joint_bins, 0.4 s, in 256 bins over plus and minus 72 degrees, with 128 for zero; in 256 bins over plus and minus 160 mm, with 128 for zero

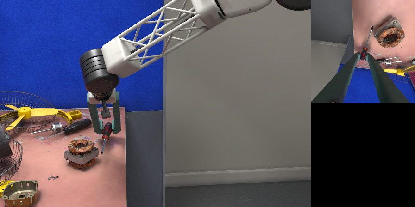R joints -26 42 80 -55 54 102, 1140 223 817, 51 -49 -71, 69 72 0, 30. Torso joints 232. Camera 246 1014 1363, 60 -71 -36, -77 -64 0

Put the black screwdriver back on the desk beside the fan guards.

127 127 118 134 132 115 0 128
